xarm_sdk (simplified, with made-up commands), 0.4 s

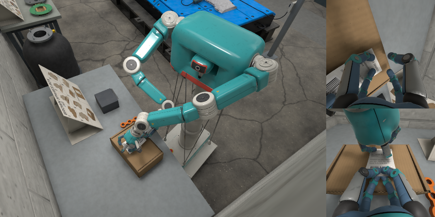R 503 -50 951, 87 -10 -48, -42 -66 -62, 1, tips 0 -8 122, 8 0 124, 0 6 124, -8 0 123. L 606 -65 949, 43 -22 -88, 87 34 34, 42, tips 0 30 123, 26 0 122, 0 -25 122, -30 0 123. Base. Camera 874 370 1953, -47 -37 -80, -66 75 5
right.set_servo_cartesian([503.4, -50.4, 950.6, -127.5, -38.2, -71.1])
right.set_gripper_position(6)
right.move_thumb(0.0, -8.0, 122.0)
right.move_index(8.2, 0.0, 124.1)
right.move_middle(0.0, 6.3, 123.8)
right.move_ring(-7.6, 0.0, 123.5)
left.set_servo_cartesian([606.1, -64.6, 949.5, 158.6, 19.6, 103.9])
left.set_gripper_position(284)
left.move_thumb(0.0, 30.0, 123.4)
left.move_index(25.7, 0.0, 121.8)
left.move_middle(0.0, -25.5, 121.9)
left.move_ring(-29.9, 0.0, 123.1)
base.move(0.0, 0.0, 0.0)

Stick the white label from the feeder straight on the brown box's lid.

right.set_servo_cartesian([504.3, -50.7, 951.3, -127.6, -38.1, -71.0])
right.set_gripper_position(118)
right.move_thumb(0.0, -17.4, 122.0)
right.move_index(19.2, 0.0, 123.1)
right.move_middle(0.0, 18.7, 122.9)
right.move_ring(-17.3, 0.0, 122.6)
left.set_servo_cartesian([606.0, -65.4, 942.0, 158.8, 19.8, 104.0])
left.set_gripper_position(383)
left.move_index(40.1, 0.0, 126.2)
left.move_middle(0.0, -40.7, 125.4)
left.move_ring(-30.2, 0.0, 123.2)
base.move(0.2, 0.0, 0.0)
